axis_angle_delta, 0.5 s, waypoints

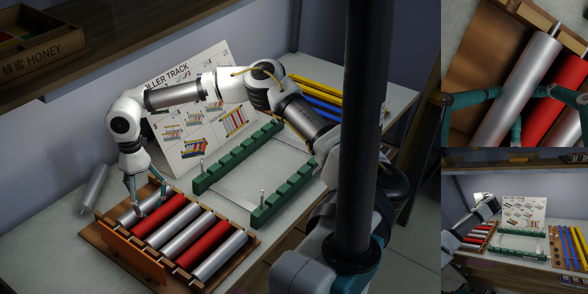R 622 -104 851, -14 0 -99, -99 0 14, 38, tips 0 -24 202, 21 14 199, -21 14 199. Base. Camera -163 513 1815, 51 -61 -61, -77 -64 -1

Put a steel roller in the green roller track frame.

position: -0.5 -1.7 12.0; rotation: 0.16 -0.18 0.97 2.9; gripper: 2.3; thumb: 0.0 2.7 -0.8; index: -0.2 -1.7 -0.3; middle: 0.4 -1.5 -0.3
base: 0.0 0.0 0.0
